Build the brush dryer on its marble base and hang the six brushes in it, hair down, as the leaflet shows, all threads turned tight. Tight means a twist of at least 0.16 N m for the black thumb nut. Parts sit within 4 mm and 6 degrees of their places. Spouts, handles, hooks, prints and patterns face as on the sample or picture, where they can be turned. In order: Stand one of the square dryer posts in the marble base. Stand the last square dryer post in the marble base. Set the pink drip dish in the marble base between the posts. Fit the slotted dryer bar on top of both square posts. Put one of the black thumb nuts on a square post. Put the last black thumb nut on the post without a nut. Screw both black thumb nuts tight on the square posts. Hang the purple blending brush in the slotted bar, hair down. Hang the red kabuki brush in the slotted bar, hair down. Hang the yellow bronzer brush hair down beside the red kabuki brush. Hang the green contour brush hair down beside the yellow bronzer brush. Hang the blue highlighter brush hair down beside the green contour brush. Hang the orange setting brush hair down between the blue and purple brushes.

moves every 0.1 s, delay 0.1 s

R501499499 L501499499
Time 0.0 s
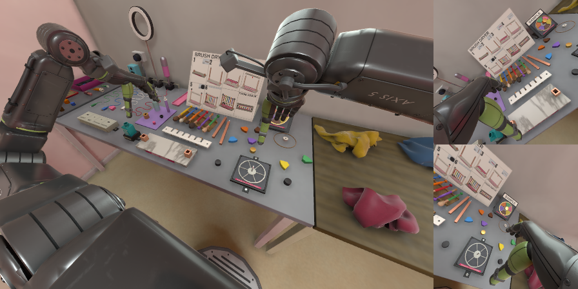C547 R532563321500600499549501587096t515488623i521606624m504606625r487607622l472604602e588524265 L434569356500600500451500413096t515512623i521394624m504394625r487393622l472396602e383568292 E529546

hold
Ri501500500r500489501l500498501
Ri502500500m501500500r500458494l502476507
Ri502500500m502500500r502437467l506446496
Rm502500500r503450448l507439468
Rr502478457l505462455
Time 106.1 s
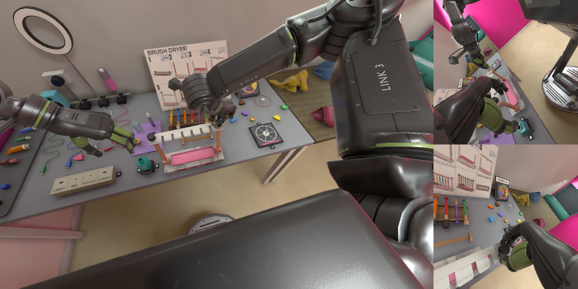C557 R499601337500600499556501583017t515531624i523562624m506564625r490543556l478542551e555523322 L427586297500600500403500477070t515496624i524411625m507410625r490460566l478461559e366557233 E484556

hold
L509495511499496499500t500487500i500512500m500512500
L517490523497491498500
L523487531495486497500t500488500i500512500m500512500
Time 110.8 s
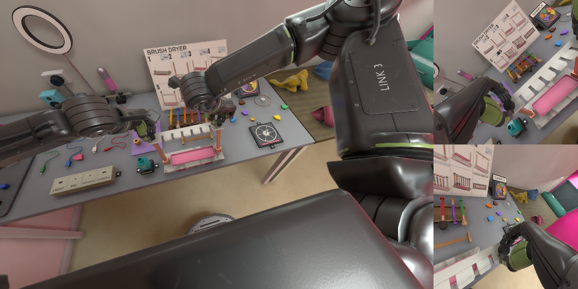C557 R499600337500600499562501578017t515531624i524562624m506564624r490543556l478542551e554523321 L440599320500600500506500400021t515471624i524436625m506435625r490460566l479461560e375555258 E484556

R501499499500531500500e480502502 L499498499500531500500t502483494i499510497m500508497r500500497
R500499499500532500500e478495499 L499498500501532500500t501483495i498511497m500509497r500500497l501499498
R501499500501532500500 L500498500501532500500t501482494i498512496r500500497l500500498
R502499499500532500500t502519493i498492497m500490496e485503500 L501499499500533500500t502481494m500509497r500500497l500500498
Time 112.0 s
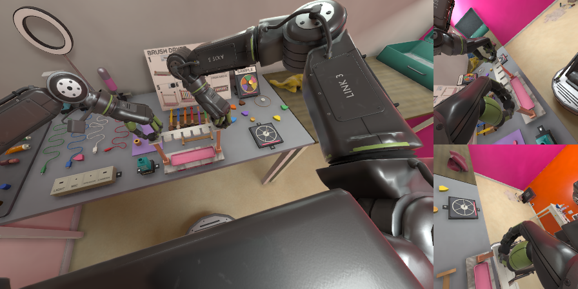C557 R499601337500600499583500444017t515531624i523562624m506564625r490543556l478542551e542531323 L441600320500600499401500486018t515469624i524437625m506436625r490458557l478458551e376558258 E484556

R501499499500532500500t501514496i499494498m500491497 L501499499501532500500m500504499r500498499
R501499499500532501500e508503502 L501500499500532500500i499506498
R501499499500532501500 L502500499500532500500
R501499499501532500500m500492497 L502499499500532500500t501489497
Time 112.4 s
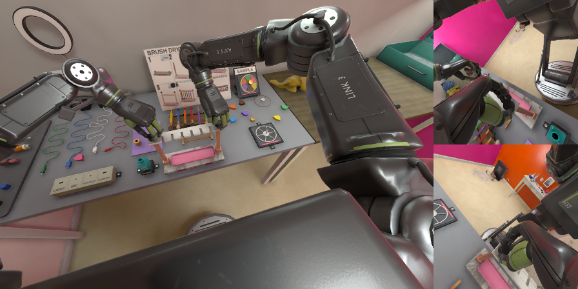C557 R499601337500600499552499415017t515531624i523562624m506564625r490543556l478542551e544532324 L440600320501600500404501528018t515470624i524437625m506436625r490457556l478458551e381559265 E484556

R501499499500532500500 L502499498500533501500
R501499499500532500500 L502500498501533501500e522496523
R501499499500532500500 L502500499501532500500
R501499499500532501500 L502500499500532500500e522486521
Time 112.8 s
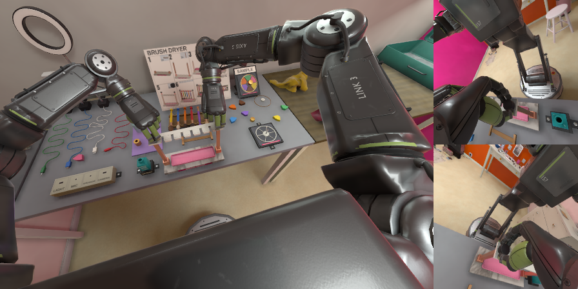C557 R499601337500600499501499400017t515531624i523562624m506564625r490543556l478542551e554533324 L440600320501600500432501574018t515470624i524437625m506436625r490457556l478458551e391559276 E484556

R501500499500532501500 L502500499501533501500e520476518
R501500499500530500500e524502497 L502500499501530501500e519474516
R500500498500518500500 L501500499500519501500
hold
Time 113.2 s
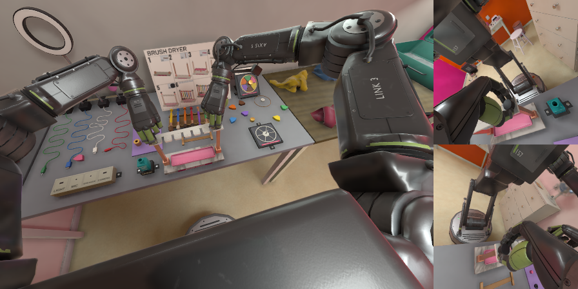C557 R499601337500600499463499407017t515530624i523562624m506564625r490543556l478542551e563533323 L440600320500600499465501594018t516470624i524437625m506436625r490457556l478458551e396551281 E484556

R499499499501501500500t500517495m500492497
Rt500519493i499492497m500491496
R499500499500499500500t501521492i499491497m500489496
hold
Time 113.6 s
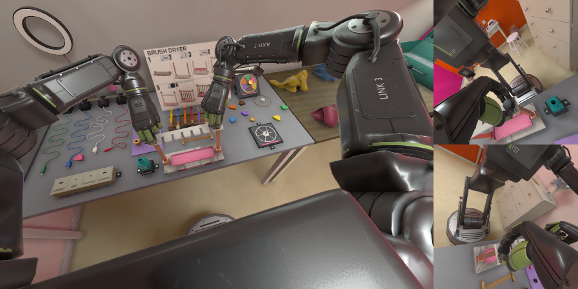C557 R499601337499600499461499408017t515531624i523561624m506564624r490543556l478542551e565533322 L440600320500600499468501595018t516470624i524437625m506436625r490457556l478458551e398550282 E484556

Rt501522492
Rt500517495i499493498m500491497 Lt500492498i499505499m500503499
R500499499t500506498i499498499m500497499e497501501 L500499499501499500500t500497500i500502500m500501500e501495500
R500499499501498499500t500499500i500501500m500501500e496501501 Lt500501500i500499500m500499500e501493499
R500498498t500497500i500503500m500503500 L500499499500498500500t500503500i500497500m500497500
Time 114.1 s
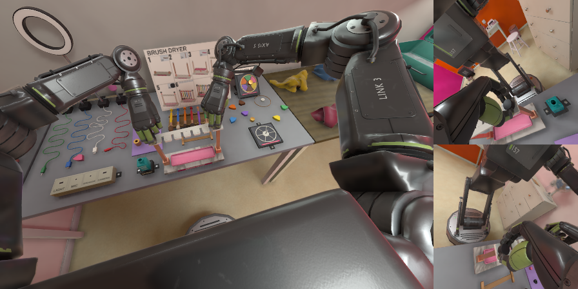C557 R499601337500600499461499408018t515530624i523562624m506564625r490543556l478542551e564533322 L440600320500600500467500594020t516471624i525436625m506436625r490457556l478458551e397548282 E484556

R500498498500495500500t500496500i500505500m500505500 L500499499500495500500t500505500i500495500m500495500e499496499
R500498499500479500500t500494500i500508501m500506500r500499502l501498504 L500498499500479500500t500507500i499493500m500494500r500502504l500502504e490495493
R500498499500461500500i500506501r500498506l500499503 L499497499500461500500t499505500i499495500r500501503l500501503
R499498498500453500500r500499504l501498506 L497498499500452500500r500502507l501502505
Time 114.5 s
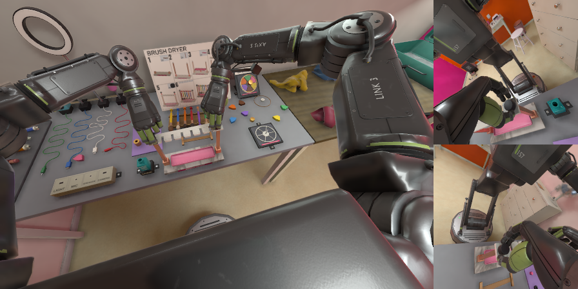C557 R499601337500600500483499402030t515524624i524569625m506570625r490542558l478540553e557534324 L440600320500600500447500585032t516477624i524430625m506430625r490458558l478459553e392547278 E484556

R498497498500451500500l500500503 L497498499500451500500r500501504l500500503
R500497498500451499500i500501500r500500502l500500503 L499498499500451500500r500500504l500500503
R501498499500451499500l500500502 L500498499500451500500r500500502l500500502e472498466
R501498499500451500500r500500502e476487495 L501498499501451500500r500500502
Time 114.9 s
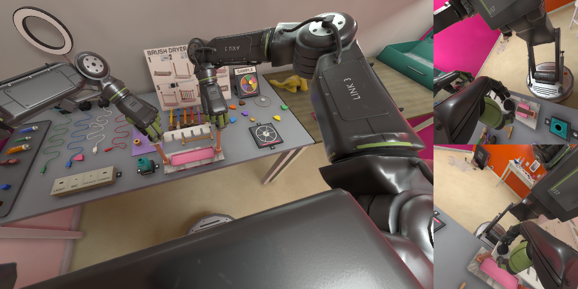C557 R499600337500600499553499415034t515522624i524571625m506571625r490541562l478540557e545533324 L441599320500600499404500528035t515478624i524428625m506429625r490459563l478460557e380548264 E484556

R501499499500452500500r500500502l501500501e480480493 L501498499501452500500r500500502l501500501
R501499499500454500500r500500502l501500501 L500498499500454500500r500500502l501500501
R501499500500456500500r500500502 L500499500500456500500r500501501
R501500500500460500500 L502499500500460500500l500501501
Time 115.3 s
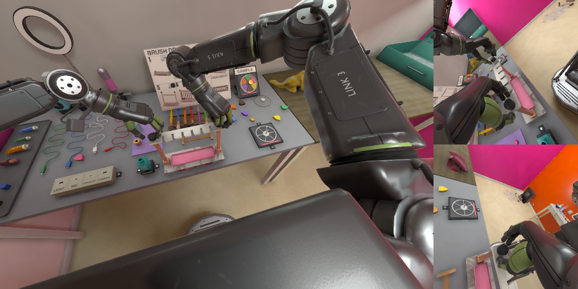C557 R499600337500600499592500462034t515522624i524571625m506571625r490541564l479540559e540527322 L440599320499600500406499467035t515478624i524428625m506429625r490459565l479460558e374544255 E484556

R502499500500464500500r500499501 L503499499501463500500e498482490
R502499499500465501500r500499501 L502499499500465500500
R501499499500465501500e509489497 L502499499500464499500e500501500
R500499499500464500500 L502500499500463500500e500519507
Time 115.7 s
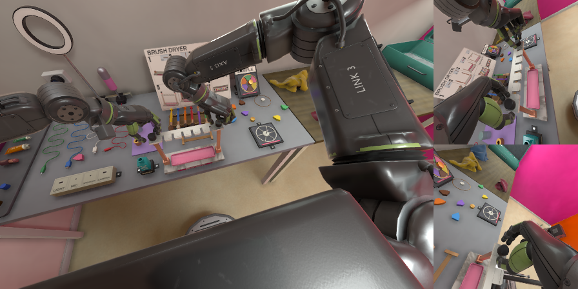C557 R499600337499600499597501525034t515522624i524571625m506571625r490540566l479540559e543522321 L440599320500600499443499418035t515478624i524428625m506429625r490460566l478461559e372538250 E484556

R500500499500461500500 L500500500500460500500
R501500499500457500500e525497499 L500500501500455500500
R502499499500461500500 L502499500501460500500
R503499499500478500500 L503498500501477500500
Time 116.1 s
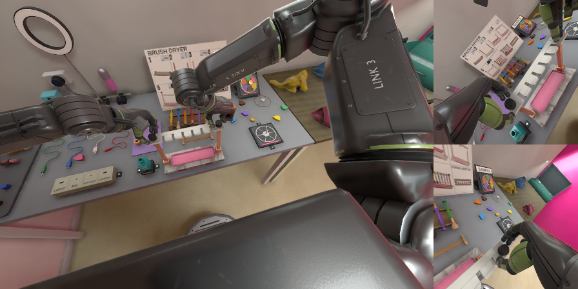C557 R499600337500600499566501575034t515522624i524571625m506571625r490540566l479540559e553520320 L440600320500600500501500400035t515478624i524428625m506429625r490460566l478461559e376542258 E484556

hold
L499500499
R499499499
hold
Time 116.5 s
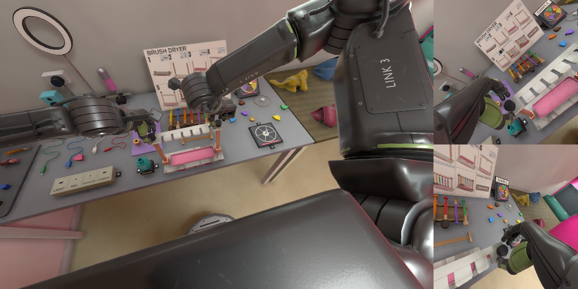C557 R499600337500600499556501583034t515522624i524571625m506571625r490540566l479540559e553520320 L440600320500600500513500401035t515478624i524428625m506429625r490460566l478461559e376542259 E484556

Rt500503500i500497500m500497500 Lt500497500i500504500m500503500
Rt500504500i500496500m500496500 Lt500495500i500505500m500504500
R501499499500501501500i500496500m500496500 L502498499500501500500i500505500m500504500
R501499499500502501500t500503500i500496500m500496500 L501498499500502500500t500496500i500505500m500504500
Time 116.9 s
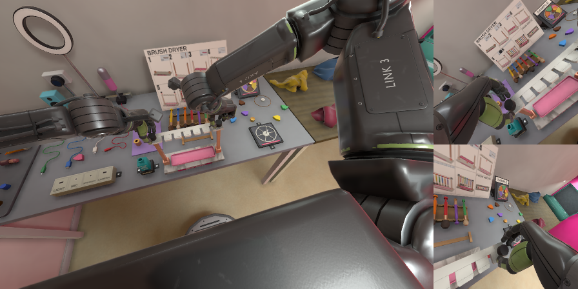C557 R499600337500600499557501582028t515525624i524568625m506568625r490540566l479540559e553520320 L440600320500600500513500401028t515475624i524432625m506432625r490460566l478461559e376542259 E484556

R501499499500502500500t500503500i500496500m500496500 L500499499500502500500t500496500m500504500
Lt500496499m500502499
R500499499501503500500t499503500 L501499499500502500500t502481494i499509497m500508497r500499498l501500498
R501499499501513500500t500509498i499496499m500496499r500500499 L501499499500512501500t502476492i498512496m499510496r500500497
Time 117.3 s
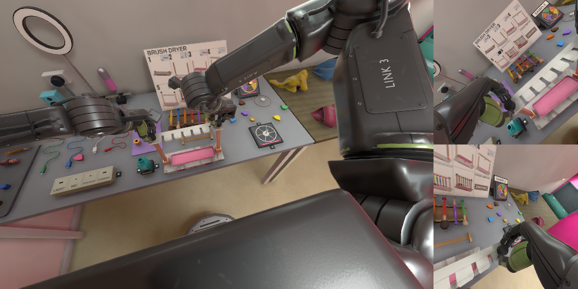C557 R499600337500600499559501581022t516527624i524564625m506564625r490540566l479540559e553520320 L440600320500600500510500401021t515471624i524435626m506436624r490460566l478461559e376542258 E484556

R501499499500524500500t502522493i498490497m499490496r500500497l500500498 L501498500500525501500t502480493m499508497r500500497l501499497
R500499499500530500500t504530488i498485495m499485493 L500498500500531500500i498512496m500509497r500500497
R500499500500532500500t503525490i499487495m499487494r500500497l501500497 L499498499500532499500t502480493i498513496r500500497l501500498
R501499500500532500500t503523492i499486496r500500497 L500498499500532500500r500500497l500500498
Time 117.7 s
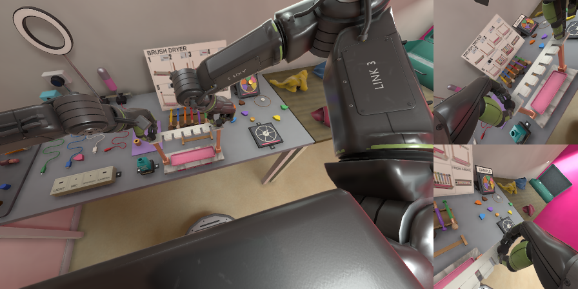C557 R499600337500600499584500555017t515531623i523563625m506563625r490540563l479540557e546522321 L440600320500600499475499403018t515469624i524436625m506437624r490460562l479460556e372543251 E484556

R502499499500532500500t502520493i498488496m500489496l501501498e485505501 L501498499501533500500t501481493i498512496r500500497l500500498
R502499499500532500500t502517494i498490497m501491496r500500497l500500498e484497498 L502498499501533500500t501484495i499510497m500507497l500500498
R502498499500532500500t502514496i498492498m501493498l500500498 L501499499501532500500t501486496i499508498m500506498r500499497l500499498
R501499499500532500500t501511497i499494498m500495498r500501497l500500498 L501499499500532500500t500487497m500505498l500499498
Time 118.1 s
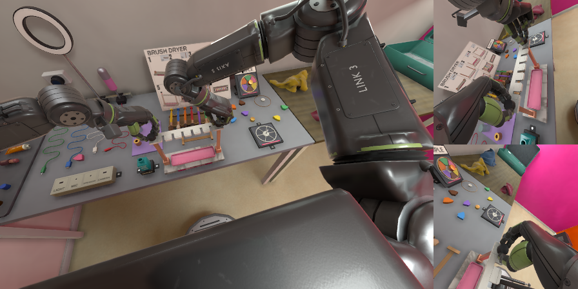C557 R499600337500600500600500510017t515530624i524563625m506563625r490540560l479540554e540523321 L440600320500600500433500426018t515470624i524436625m507437624r490460559l479460553e371544249 E484556

R502499499500532500500t501510498i499495499l500501498 L502499499500533500500t500489497
R502499500500532500500t501508498i499496499m500496498r500501498l500501498 L502499499500533500500t500490497i499507498m499504498r499499499l500499499
R502499500500532501500t501508498r500501498e499507502 L502499499500533500500t500491498i499505499m499503499
R501499499500532501500t501507498m500497499l500501499 L502500499501533500500t500492498m500502499r500499499l500499499e512507521
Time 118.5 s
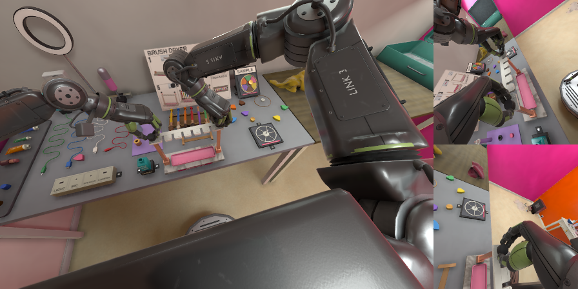C557 R499600337500600499592500462019t515529624i523563625m506563625r490541557l478541552e540527322 L440600320500600499406500466019t515470624i524436625m506437624r490459557l478459551e374549255 E484556

R501499499500532500500r499501499 L502500499501533500500r500498499
R502499499500532500500t501508498m499496499r499502499 L502500499500533500500i499505498
R502500499500532500500t501509498 L502500499500532500500t500493498
R502499499500532500500i499495498m500495498 L502500498500532500500e518502524
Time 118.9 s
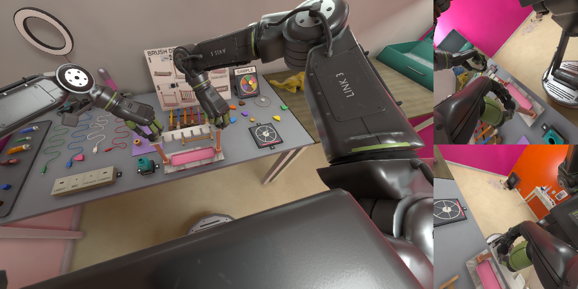C557 R499601337500600499564499423019t515529624i523563625m506563625r490543556l478542551e543530323 L440600320501600499401501514019t515470624i524436625m506436624r490457556l478458551e380552264 E484556

R502499499500532501500 L502500498500532501500t501490498i499506499m500504499
R502499499500532501500 L501500499501532501500t501486496i499507498m500505498
R501499499500531500500t501511497i500494499 L501500499501533500500t502484496i498508498m500506498
R501499499500531500500t502512497m500495498 L501500499500533500500t502487496e523498522
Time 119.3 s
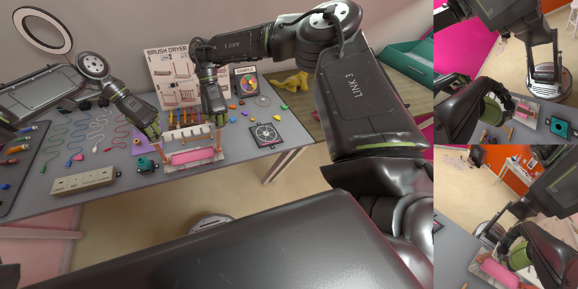C557 R499600337500600499521499402019t515529624i523563625m506563625r490543556l478542551e551530324 L440599320500600500419500558019t515470624i524436625m506437624r490457556l478458551e388551274 E484556

R501499499500532500500 L501500499500532500500t501488497i499507498m500505498
R501499499500532500500t501511497 L502500499500532500500t501489497
R501500499500531500500t501509497i499495498m500496498 L502501498500531501500t500490497i499507498m500504499
R501500499500521500500t501508498i499496499m500496499e513501499 L501500498500521501500e515487511
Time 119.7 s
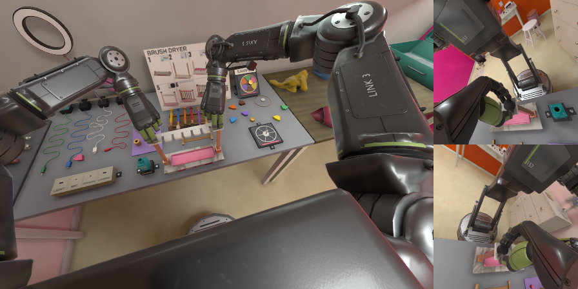C557 R499600337500600499474499404018t515530624i524563625m506563625r490543556l478542551e561530322 L440600320501600500455501590019t515470624i524436625m507437624r490457556l478458551e397551281 E484556

R501499499500509501500t501507498 L500500499t500491498
Rt502510497i499495498m499495498 L499500500501501500500t501490497
Ri499494498 Li499506498
L499500499500500500500
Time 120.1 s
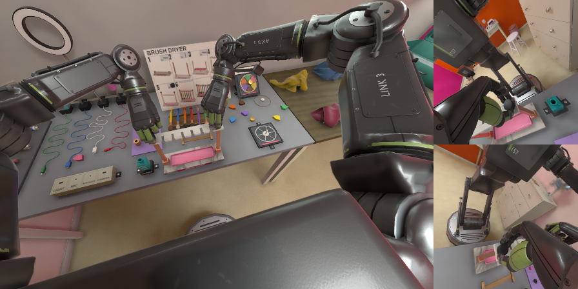C557 R499600337499600499461499408019t516529624i524563625m506563625r490543556l478542551e563529322 L440599320500600500468500595019t515470624i524436625m507437625r490457556l478458551e398547282 E484556

Rt501513497i499493498m500494498 Lt501489497
R499499498t501516496i498492498m500493498 Lt501486497i499508498m499506498
Rm500493497 Lt501485496m499506497
Lt501486496
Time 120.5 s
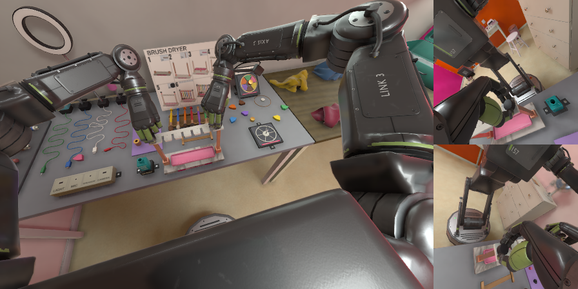C557 R499600337499600499461499408018t516530624i524563625m506562625r490543556l478542551e563529322 L440599320500600500468500595019t515470624i524437625m506437625r490457556l478458551e398547282 E484556

Rt501512497i499493498m500494498 Lt501488497m500505498
Rt501510497i499494498m500496498 Lt501489497i498507498
Rt501508498i500495499m500496499 Lt501490497i498506498m500504499
R500499499t500505499i500497499m500498499 Lt501494498i499504499m500503499
R500499499501499500500t500501500i500499500m500499500 L500500498500499500500t500499500i500501500m500501500
R500498499t500499500i499502500m500502500 L500499499500498500500t500501500i501498500m500498500
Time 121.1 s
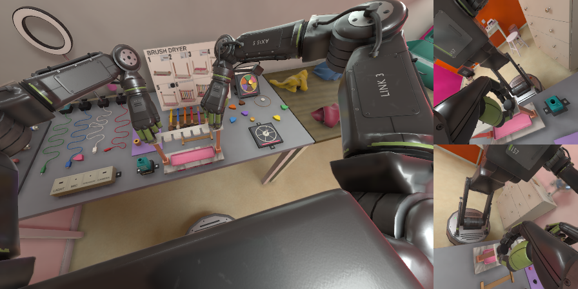C557 R499600337499600499461499408019t516529624i524563625m506563625r490543556l478542551e563529322 L440600320500600500467500594020t515471624i524436625m506437624r490457556l478458551e398547282 E484556

R500498499500498500500t500497500i499504500m500504500 Lt500503500i501496500m500496500
R500498499500491500500t500494500i500507500m500508500r500499501l500499501 L500498499500491500500t500506500i500493500m500493500r500501501l500501501
R500498499500473500500t500494500m500507500r500499502l500500503 L500498499500473500500t500506500m500494500r500501502
R499498498500458500500t499497500r500498506l501498505 L499498499500458500500t500504500r500502506l501502505e474502479
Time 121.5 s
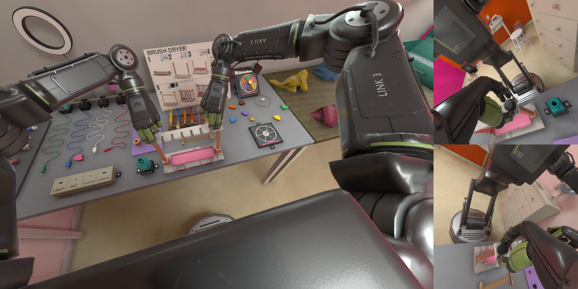C557 R499600337499600500472499404030t516524624i523569625m506569625r490542556l478541552e561529322 L440599320500600499457500590029t515475624i524431626m506431625r490457556l478459551e397547282 E484556

R498498498500452499500r500499504l501499503 L498498498500452500500m500499501r500501504l501501504
R499498498500451499500r500499507l501498505 L498497498501451500500r500501507l501501506e469498470
R500499498500451499500 L499498499501451500500r500501505
R501498498500451500500r500499503 L500497499500451500500r500501503l500501503e474494467
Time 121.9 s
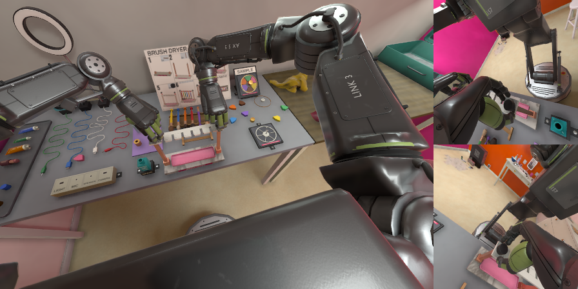C557 R499600337500600499550499413034t515523624i524571625m506572625r490540564l479539558e545531323 L440600320499600500405499532034t515478624i524429626m506429625r490459564l479461558e382548267 E484556

R501499499500451500500r500500502l500500501e481494496 L501498499500451500500r500500502
R502499499500453500500 L501498499501452500500r500500501l500500501
R501498500500455500500 L501498500501455500500
R501500499500458500500 L501500500500458499500e492480480
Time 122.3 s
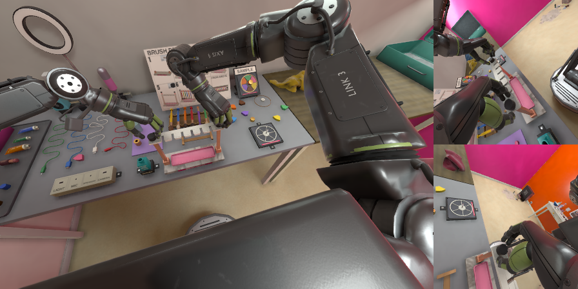C557 R499599337500600499594500466034t515523624i524571625m506572625r490540566l478539559e540527322 L440599320499600500407499462034t515478624i524429626m506429625r490460566l478461559e373543254 E484556

R501500500500462500500 L502499500500461499500
R501499500500465500500 L502498499500464500500
R501500499500466500500 L502499499500466500500
R501500499500466501500 L502500499500466500500e500505502
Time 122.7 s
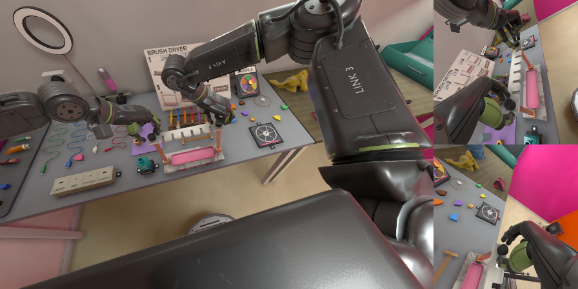C557 R499600337500600499598500521034t515523624i524571625m506572625r490540566l478539559e542524321 L440599320500600500440500420034t515478624i524429626m506429625r490460566l479461559e373534249 E484556

R501500499500465501500 L502500499500464500500e499522507
R501500499500462500500e516489497 L501500500500460500500e503526514
R501500499500457500500 L501500500500456500500
R502499499500463500500 L501499500501461500500
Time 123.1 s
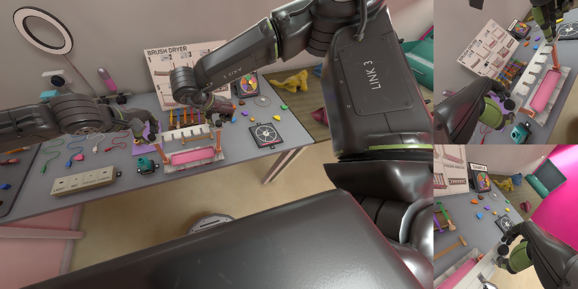C557 R499600337500600499570501571034t515523624i524571625m506572625r490540566l478539559e550520320 L440600320500600499494499400034t515478624i524429626m506429625r490460566l479461559e374542255 E484556

R502499499500480500500 L502498500501479500500
hold
R500499499
hold
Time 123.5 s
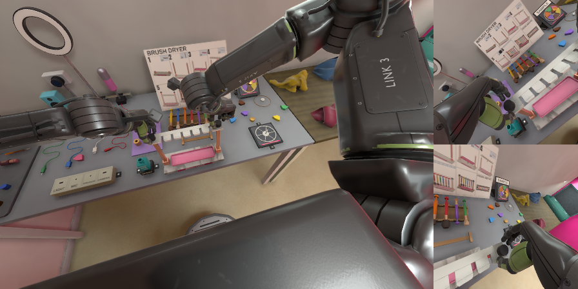C557 R498600337500600499556501583034t515523624i524571625m506572625r490540566l478539559e552519320 L440600320500600500513500401034t515478624i524429626m506429625r490460566l479461559e375542258 E484556

hold
hold
R502499499
hold
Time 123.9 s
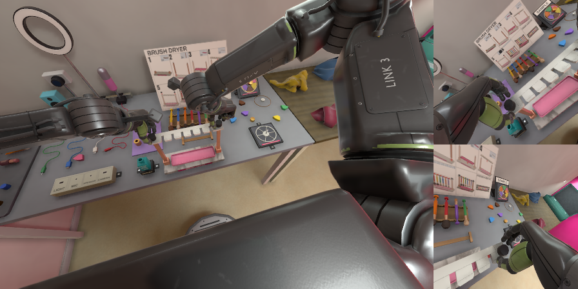C557 R499600337500600499556501583034t515523624i524571625m506572625r490540566l478539559e553519320 L440600320500600500513500401034t515478624i524429626m506429625r490460566l479461559e376542259 E484556

hold
hold
R501499499500501500500t500505500i500495500m500495500 Lt500496501i500506500m501505500
L501499499500501501500
R501499499500502500500t500505500i500495500m500495500 L501499499500502501500t500495500i499506500m500505500
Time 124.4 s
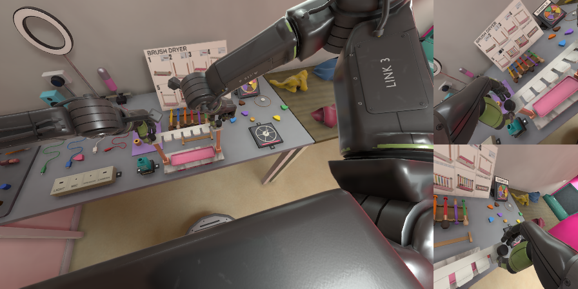C557 R499600337500600499557501582029t515525624i524569626m506569625r490540566l478539559e553519320 L440600320500600500513500401030t515476625i524432626m506432626r490460566l479461559e376542259 E484556

Rt500504500i500496500m500495500 L501499500500502500500i499501500m500501500
R501499500500502500500t501510498i499495499m500495499r500500499 Lt501490498i499505499m500505499r500500499l500500499
R501500500500504500500t502521493i499489497m500490496r500500497l501500498 L501499499500503500500t502481494i499510497m500509496r500500497l501500497
R501500499501514500500t503526490i498487495m500488494 L501498499500515500500t502478493i499512496m499510496
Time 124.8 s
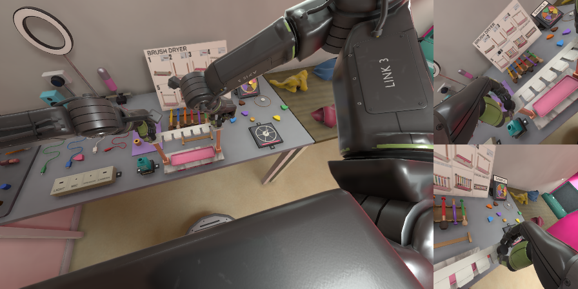C557 R499600337500600499560501580019t515531624i524564625m506564625r490540565l478539559e552519320 L440600320500600500509500400019t515470624i524436626m507437625r490460565l479461558e376542258 E484556

R501499499501526500500t502521492i499489496m500490495r500500497l501501497 L500497499500526500500t501482494r500500497l501499497
R500498499500531500500t501519494i498490497m499490496r500500497 L499497499500531500500r500500497l501500498
R500498499500532500500t501517495l501501498 L500497499500532500500r500500497l500500498
R501498499500532500500t502516495i498492498m500491497r500500497l500500498e485505501 L501498499501533500500t502484495i498510497m500506498r500500497l500500498
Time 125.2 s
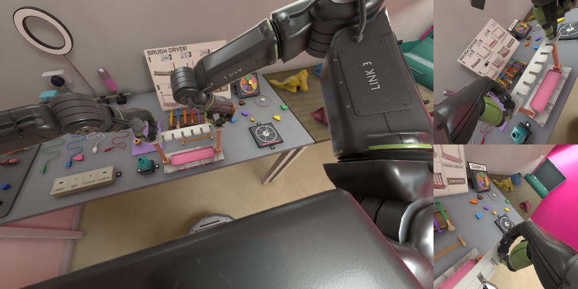C557 R499600337500600499588500548017t515531624i523563625m505564625r490540562l479540556e546522321 L440600320500600499467499406017t515469624i524437625m506438624r490460561l479460555e372543251 E484556

R502499499500532500500t502514496i499493498m500493498l500500498 L501498500501533500500t501486496i498509498r500500497l500500498
R502499500500532500500t502512496i499494498m500494498r500501497l500500498 L501499500501532500500t501487496i498508498m500505498l500499498
R502499500500532500500t501510497i500495498m500495498r500501497l500501498 L501499499500532500500t501489497i499508498r500499498l500499498
R502499499500532500500t501509498i500496499l500501498 L502499499500533500500t501490498i499507498m500504499
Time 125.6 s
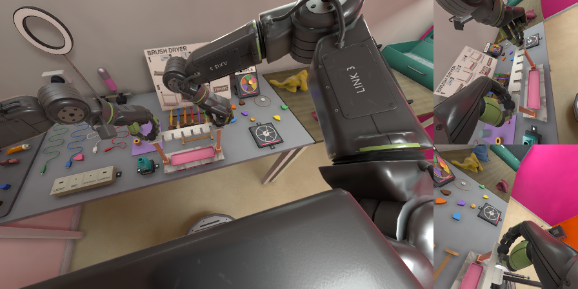C557 R499600337500600499600500501018t515531624i524563625m506564625r490541558l478540553e541525322 L440599320500600500427500432018t515470624i524436626m506437625r490460558l479460552e371545250 E484556

R502499499500532500500r500501498l500501498 L502499499500533500500t501491498i499506498m500503499r500499498l500499499e505508512
R502499499500532500500t502511497i499495499m500494498 L502500498500533500500t501492498r499499499l500499499
R502499499501532500500r500501499l500501499 L502499498501533500500t500493498i499505498m501502499
R502499499501532500500t502510497m500495498r500501499 L502499499501533500500t500494498i499504499r499498500
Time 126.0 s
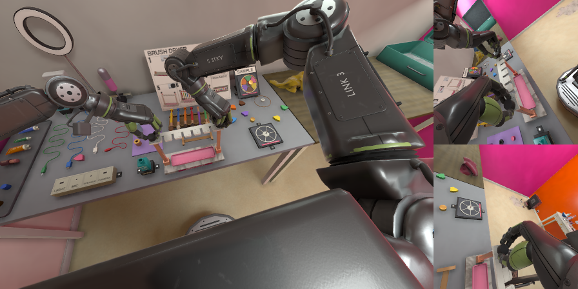C557 R499601337500600499589499454018t515530624i524563625m506564625r490542556l478542551e541529323 L440600320500600500403500474019t515471624i523436625m506437625r490459557l478458551e374549255 E484556

R501498499500532501500t501509498i499496499 L502499499500533500500m500501499r500499500e514505524
R501499499500532501500t501508498m500496499 L502499499500532500500t500492498i499506499m500503499
R502499499500532500500e508503501 L502499499500532500500t501489497i499507498m500504499
R502499499500532500500i499497499 L502499498500532500500t501487497i499508498m500505499r500499499
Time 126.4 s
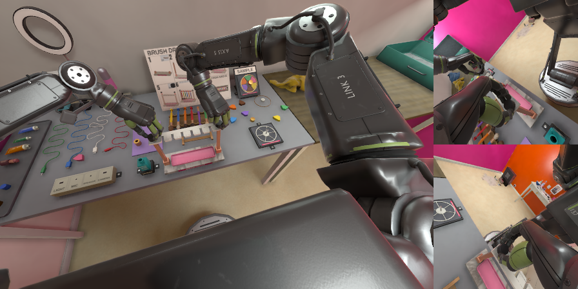C557 R499600337500600499557499418019t515530624i524563625m506564625r490543556l478542551e544531323 L440600320500600500402501522019t515471624i523436626m506437625r490458557l478458551e380551265 E484556

R501498499500532500500 L501499498500533500500e520500524
R502499499500532500500t501507498 L501500499501533501500t501489497m500504498
R502499499500532500500 L502499499501532501500t501491497i499506498m500503498
R501499499500532501500 L502499499500532500500t500493498i500505498m500502499
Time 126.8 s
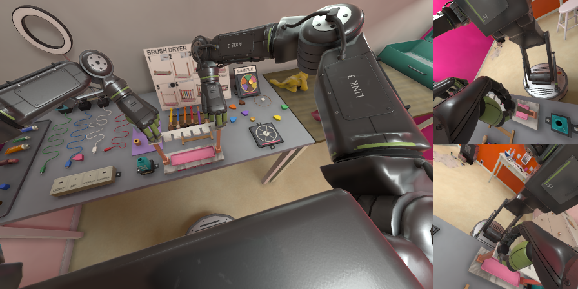C557 R499600337500600499513499401019t515530624i524563625m506564625r490543556l478542551e552531324 L440599320500600500424500565019t515470624i523436626m507437625r490457556l478458551e388551274 E484556

R501499499501532501500t502508498 L501500499500532500500t500494499e523499520
R501499499501532500500t502509498i499496499m500495498 L501500499500532500500t501491498i499506498m500503499
R501499499500529500500t502510498 L501500498500530500500t501488497i499507498m500504498
R501499499500518500500e511501499 L501500498500519500500e513487510
